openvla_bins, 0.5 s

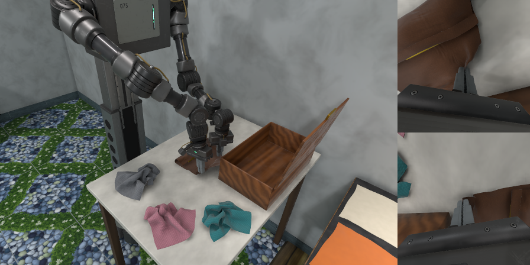R 11 165 1131, 9 88 46, -76 -24 60, 2. L 103 105 1276, -4 82 57, 97 -10 21, 2. Base. Camera 822, 4 -82 -57

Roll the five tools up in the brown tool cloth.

128 118 122 128 128 128 1 127 118 124 127 134 133 0 128 128 128
